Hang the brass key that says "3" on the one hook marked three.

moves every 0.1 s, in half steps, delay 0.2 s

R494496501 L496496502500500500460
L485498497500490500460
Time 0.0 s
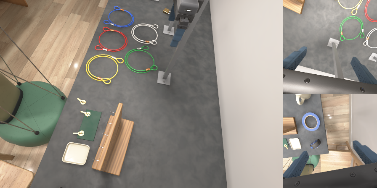C562 R470598196500600500495500400110e346528169 L538588352500600500505500600110e475545462

R494496501 L466498490500476500460
L442504483500458500460
L421510474500440500469
R494494501 L407518470500430500500
L402526467500428500500
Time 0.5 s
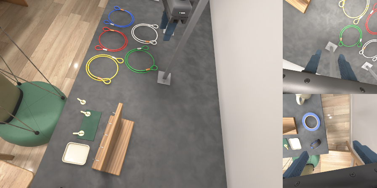C562 R470598195500600500495500400110e346528169 L527589348500600500474500597033e475545463

L404534468500428500500
L407540467500430500500
L410548469497432501500
R494496501 L411554472499432502500
L412560473500432500500e509532472
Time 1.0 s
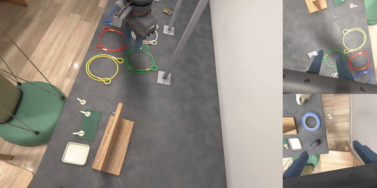C562 R470598195500600500495500400110e347528170 L499602338500600500416500554033e475550462

L416564471500434500500e509530468
Re515490503 L419570473499434502500e508542469
L427572476499436502500
L431578478500436500500
L435584479498436499500
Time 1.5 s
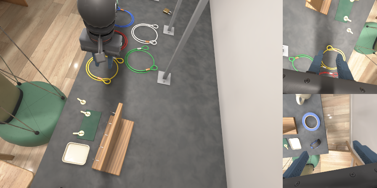C562 R470598195500600500495500400110e346528169 L480618331500600501400500501033e477559457

L441584480498438499500
L444586483500438500500
L451592487500438500500
L458596487500440500500
L463594490500444500500
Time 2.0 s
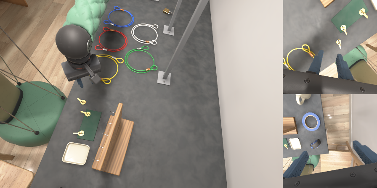C562 R470598195500600500495500400110e347528169 L464643325500600500417500445033e477577450

L471582493498450499500
L479568496498462499500
L485554497500474500500e493538486
Re516480505 L491536499500486500500
L494522498
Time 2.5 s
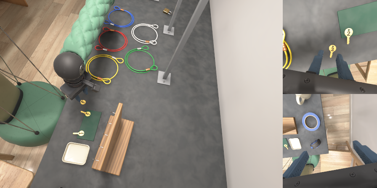C562 R470598195500600500495500400110e347528169 L457665323500600500446500416033e473593447

L497512501
L496506502
L496502502
hold
hold
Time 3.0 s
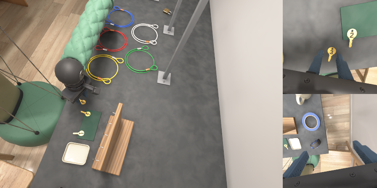C562 R470598195500600500495500400110e347527170 L457669323500600500447500415033e473595446

hold
hold
L499496502
L498494503
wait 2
L497498501
L497508498
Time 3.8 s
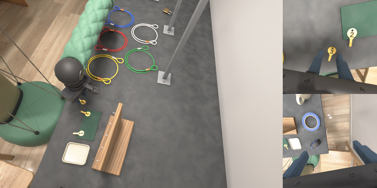C562 R470598195500600500495500400110e347527170 L457669323500600500447500415033e473595447

L498516496498498499500
L498516496
L498512499
L499508502
L499504502
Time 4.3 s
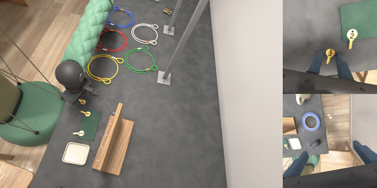C562 R470598195500600500495500400110e347527170 L456672322500600500448500415033e472598446

hold
hold
L499498502500500500467
hold
hold
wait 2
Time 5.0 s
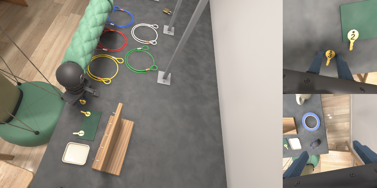C562 R470598195500600500495500400110e347527170 L456673322500600500448500415022e472598446

hold
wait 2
L497486501
L498470499499500497500
L501450491496498488500
L505434482494494477500
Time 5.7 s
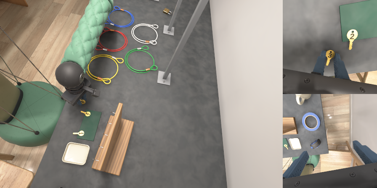C562 R470598195500600500495500400110e347527170 L456671321501600500448500415021e472597446

L510424463490490465500
L514422447488488453500
L514430435484488451500
L517436427483488450500
L522446423481490449500e511474411
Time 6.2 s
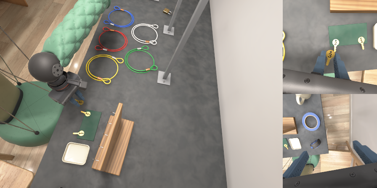C562 R470598195500600500495500400110e347527170 L460652309535593491457507410021e477587434

L525452418478490450500
L529462423477490451500e503476408
L532468430479492452500e504442402
L531474442479494455500e504414402
L530482458482494462500e499416411
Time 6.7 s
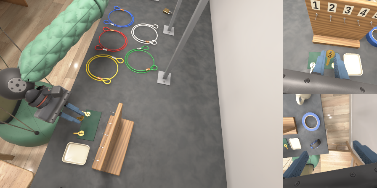C562 R470598195500600500495500400110e347527170 L467640288574565480470506405021e479577410

L526488474487496470500e495428425
L522492485488498478500e492444440
L516494494491498485500e493462457
L509494497495498489500e495474471
L504496501e496490481
